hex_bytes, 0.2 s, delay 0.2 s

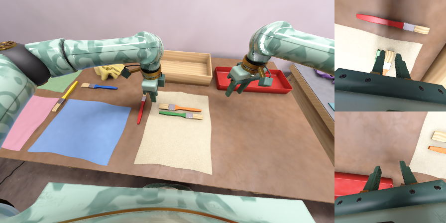R 281 381 342, 0 100 -1, -96 0 -28, 45. L -55 399 331, -1 100 0, 12 0 99, 24. Base. Camera 480, 0 84 54, 100 0 0

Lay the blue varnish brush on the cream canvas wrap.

800800800800800800968A0689D7F07FE7F27E6BBA800800800
